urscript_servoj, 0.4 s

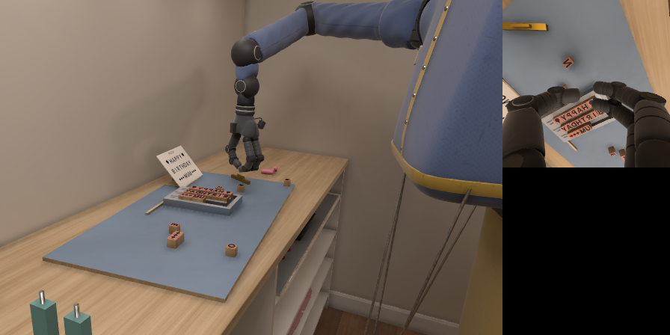R joints 101 51 -117 126 -70 -6 22, 593 -278 108, 2 1 -100, -77 64 -1, 17, tips 0 -20 159, 15 20 160, -15 20 160. Torso joints 802. Base. Camera 328 868 455, 19 -94 -28, -98 -21 5
servoj([1.7590, 0.8981, -2.0429, 2.1953, -1.2289, -0.1080, 0.3789])
rq_move(226)
set_thumb([0.000, -0.020, 0.159])
set_index([0.015, 0.020, 0.160])
set_middle([-0.015, 0.020, 0.160])
set_torso([0.802])
set_base([0.000, 0.000, 0.0000])

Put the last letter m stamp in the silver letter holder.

servoj([1.7596, 1.1588, -2.0641, 2.2926, -1.2730, -0.1610, 0.7791])
set_index([0.015, 0.019, 0.160])
set_middle([-0.015, 0.019, 0.160])
set_torso([0.805])
set_base([0.000, 0.000, -0.0006])
